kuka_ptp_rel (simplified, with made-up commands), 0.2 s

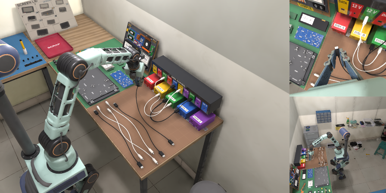R joints -6 23 7 93 8 47 -29, 595 162 124, 27 21 -94, 61 -79 0, 16. Torso joints 234. Base. Camera -32 -771 1082, 42 59 -69, 80 -59 -1

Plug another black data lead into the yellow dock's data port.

PTP_REL {A1 -2.58, A2 0.19, A3 -3.17, A4 -2.17, A5 -2.09, A6 0.86, A7 9.91}
GRIP(0.0)
